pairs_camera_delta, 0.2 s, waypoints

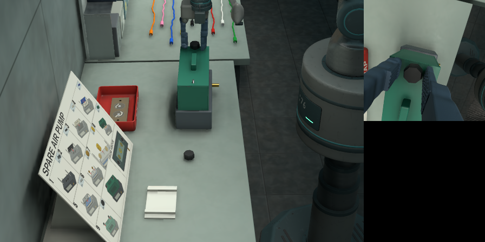R 60 -241 1923, 2 80 60, 100 4 -9, 41. Camera 1146, -2 -80 -60

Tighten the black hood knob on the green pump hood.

position x=-3 y=-2 z=+3 rotation rx=-0.3 ry=-7.1 rz=-5.5
